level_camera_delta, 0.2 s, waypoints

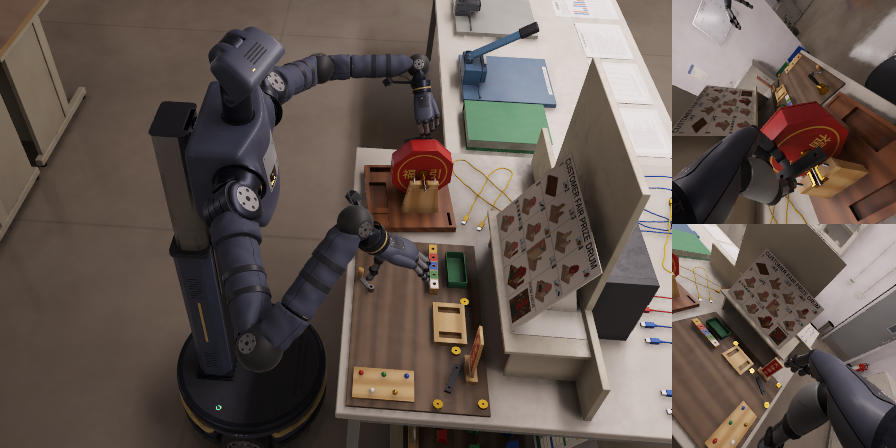R 155 1127 922, 0 100 0, 98 0 19, 96, tips 15 -12 123, 21 106 124, 4 106 125, -13 107 122, -28 104 102. L 306 1317 1643, 21 98 -6, -2 6 100, 6, tips 15 -31 125, 16 -59 126, 6 -45 65, -10 -42 58, -22 -42 53. Base. Camera 1535, 1 73 69, 100 -2 0

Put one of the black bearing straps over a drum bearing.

R499500500t500500500i500500500r500500500 L504510502501500500494t501490497i501508498m500500500r500500500l501501501 B500500500
